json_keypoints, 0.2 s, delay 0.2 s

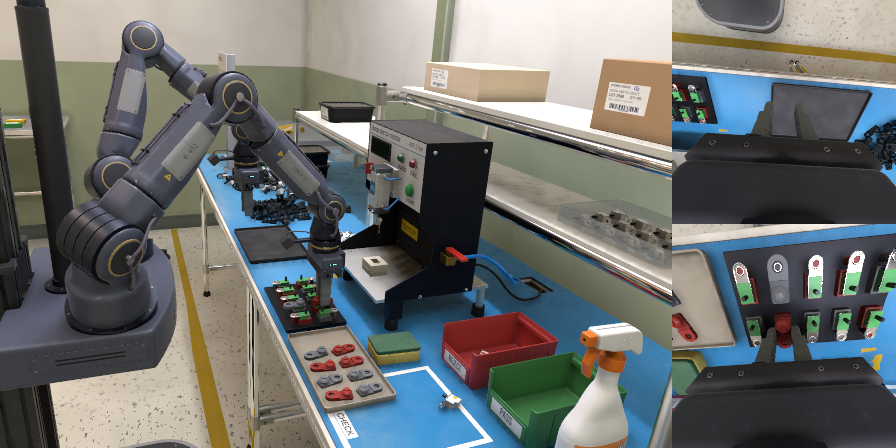R 500 -68 43, 0 0 -100, -2 100 0, 21. L 388 271 153, 1 0 -100, -2 100 0, 30. Base. Camera 140 -1120 622, 32 88 -34, 94 -33 5
{"right": {"points": [500.2, -67.8, 162.5, 500.7, -88.6, 42.6, 499.8, -47.4, 42.5]}, "left": {"points": [387.0, 271.4, 273.3, 387.2, 296.6, 153.3, 388.1, 246.3, 153.3]}, "base": [0.0, 0.0, 0.000]}

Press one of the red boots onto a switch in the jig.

{"right": {"points": [499.7, -67.6, 151.7, 499.9, -77.9, 31.8, 499.5, -57.8, 31.7]}, "left": {"points": [387.9, 271.3, 273.3, 387.9, 296.5, 153.3, 388.8, 246.3, 153.3]}}
